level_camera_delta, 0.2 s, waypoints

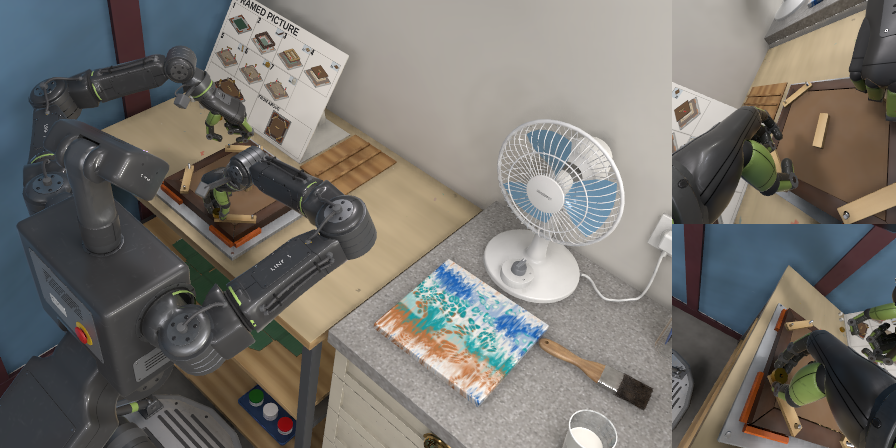R -174 1126 1169, 0 100 0, -65 0 76, 17, tips 15 29 125, 24 61 126, 6 62 125, -10 40 61, -21 39 55. L -167 1076 1352, 0 100 0, -100 0 3, 17, tips 16 -24 107, 17 -70 108, 6 -43 74, -10 -40 66, -21 -39 60. Base. Camera 1191, 6 70 71, 100 -8 0

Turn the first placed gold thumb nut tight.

R499500499500534500485t503513496i499493498m500494498r500501497l500500498 L500500500500500500501t500500500i500500500m500500500r500500500l500500500 B500500500
